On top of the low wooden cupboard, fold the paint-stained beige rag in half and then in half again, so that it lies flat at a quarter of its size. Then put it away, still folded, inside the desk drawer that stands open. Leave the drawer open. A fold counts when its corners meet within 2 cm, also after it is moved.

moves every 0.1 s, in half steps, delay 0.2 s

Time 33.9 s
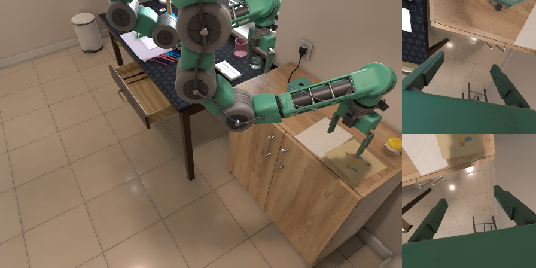C547 R614681404500600500553500415104e523641403 L555673506500600500553500415104e463631503

hold
B500495500
B498482500
B497466500
B496455500
B496451499
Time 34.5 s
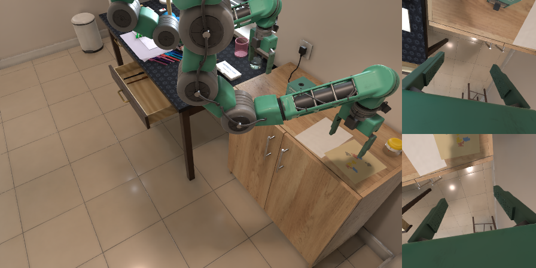C547 R616681400500600500553500415104e524641400 L557673502500600500553500415104e464631500

B496455499
B497466500
B498482500
hold
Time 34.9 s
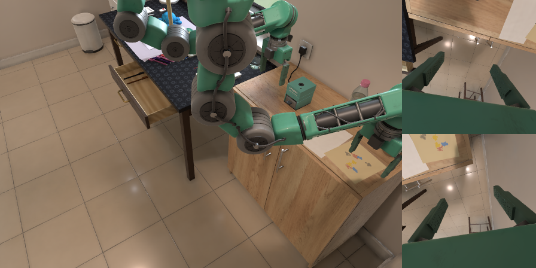C547 R626681380500600500553500415104e533641382 L567673483500600500553500415104e474631482

hold
hold
hold
hold
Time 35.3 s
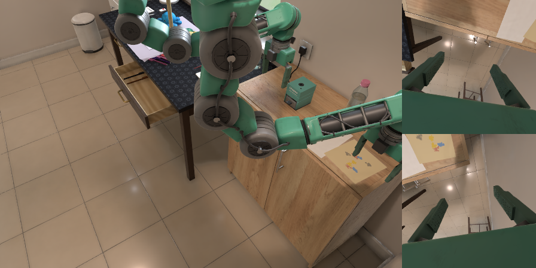C547 R626681379500600500553500415104e535641378 L568673481500600500553500415104e476631478

hold
hold
R500508500e500508500 L500508500e500508500
R500520500e500520500 L500520500e500520500
R500534500e500534500 L500534500e500534500
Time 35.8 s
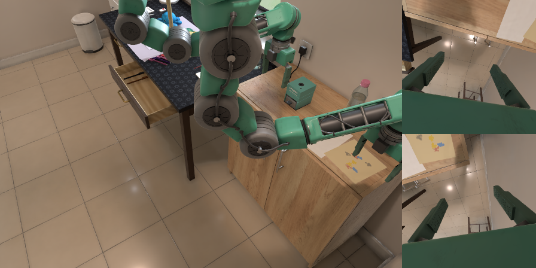C547 R627681379500600500553500415104e535641378 L568673481500600500553500415104e475631478

R500544500e500542500 L500544500e500542500
R500554500e498548500 L500554500e498548500
R500556500e498550500 L500556500e498550500
R498552500e498550500 L500552500e500550500
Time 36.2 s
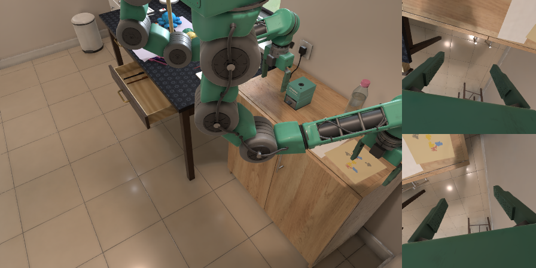C547 R627687379500600500553500415104e535647378 L568680481500600500553500415104e476637478

R500550500e500550500 L500550500e500550500
R500548500e500548500 L500548500e500550500
R500546500e500546500 L500546500e500546500
R500546500e500546500 L500546500e500546500
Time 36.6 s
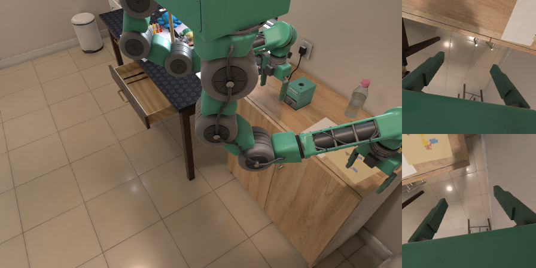C547 R627698379500600500553500415104e535658378 L568691481500600500553500415104e475647478

R500544500e500546500 L500544500e500546500
R500544500e500546500 L498544500e500546500
R500544500e500546500 L500544500e500544500
R500546500e500546500 L500546500e500546500
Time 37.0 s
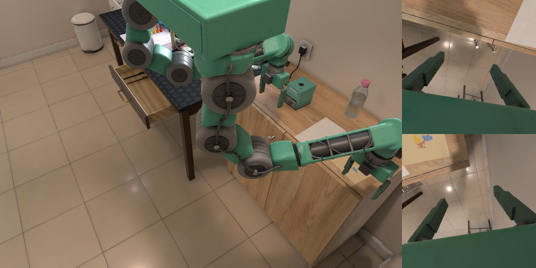C547 R627708379500600500553500415104e535667378 L568700481500600500553500415104e475657478

R500544500e500546500 L500544500e500546500
R500534500e502542500 L500534500e502542500
R500520500e502530500 L500522500e502528500
hold
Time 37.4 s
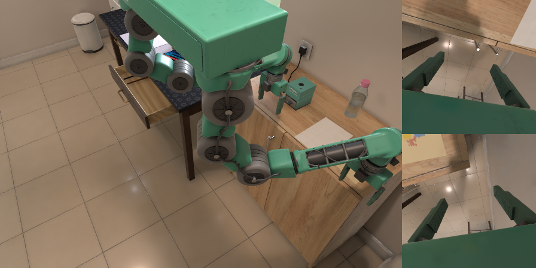C547 R627717379500600500553500415104e535676378 L568709481500600500553500415104e475666478

hold
R500502500 L500500500
hold
hold
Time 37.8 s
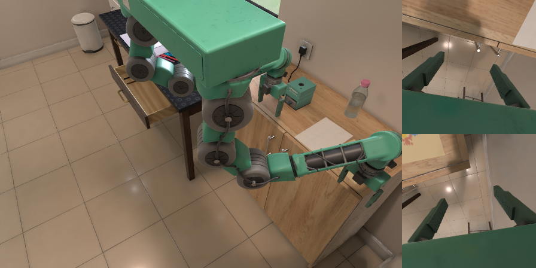C547 R627719379500600500553500415104e535680378 L568712481500600500553500415104e475670478

R507502514500488500476
R516502531500472500500
R529502556500450500500
R538502574500434500500
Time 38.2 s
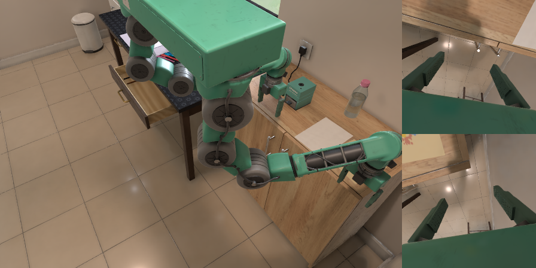C547 R627720379500600500555500417104e535680378 L568712481500600500553500415104e475670478

R545504585500424500500
R545504587500422500500
R545502589502422500500
R543502588502422500500
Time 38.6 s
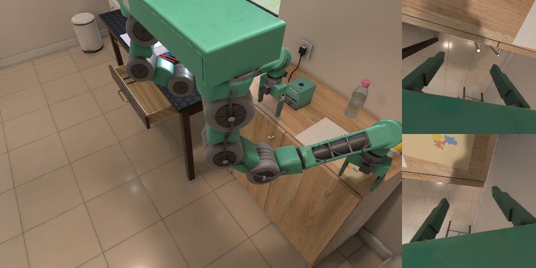C547 R634720393500600500585500447092e543678381 L568712481500600500553500415104e475670478

R543504586502420498500
R541506582502422498500
R536510570500426498500
R529520556500434500500
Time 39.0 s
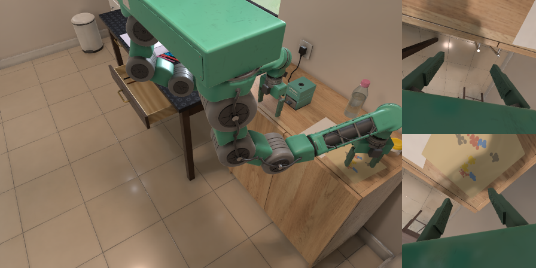C547 R643721411499600500600501500080e553672388 L568712481500600500553500415104e475670478

R523542543500458500500
R516558531
R507556518
R502538508
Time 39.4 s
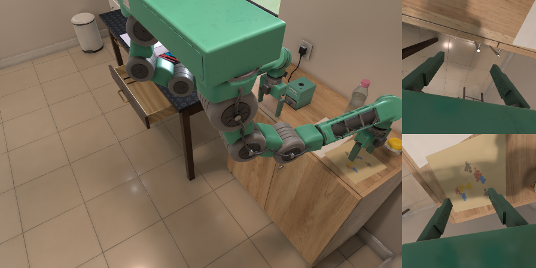C547 R650725423499600499590501543080e560668393 L568712481500600500553500415104e475670478

R500520500
hold
hold
hold
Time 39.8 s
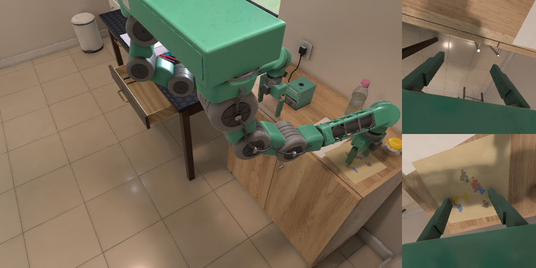C547 R650734426499600500590501544080e562668395 L568712481500600500553500415104e475670478

R500502500
R500508500
R500512500
R500514500
R500512500
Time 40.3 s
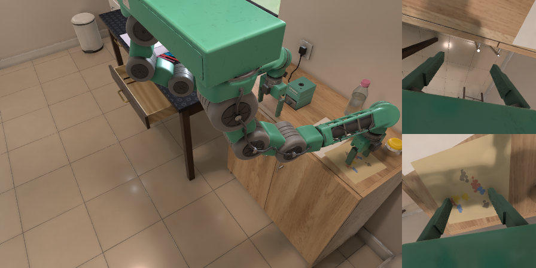C547 R650734426500600500590500544080e561668394 L568712481500600500553500415104e475670478

R500510500
R500506500
R496506494
R491506488500498500500
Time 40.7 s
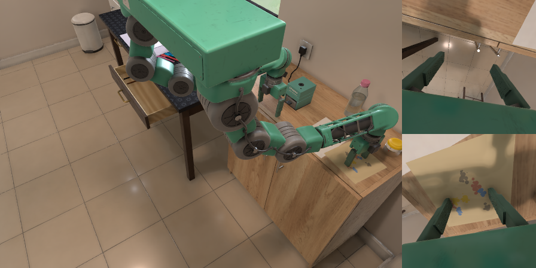C547 R651737426500600500590500544080e561669394 L568712481500600500553500415104e475670478

R481506479500496500500
R472506470500494500500
R464506460500492502500
R459506454500492502500
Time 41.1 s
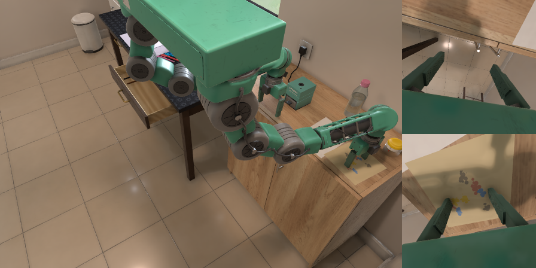C547 R649737424500600500589500545080e559670393 L568712481500600500553500415104e475670478

R459506452500492500500
R461506456500492500500
R468506466
R479506477498496500500
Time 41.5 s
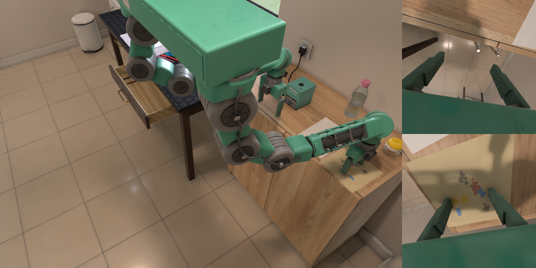C547 R642737416500600500587500550080e551675389 L568712481500600500553500415104e475670478

R487506489
hold
hold
hold
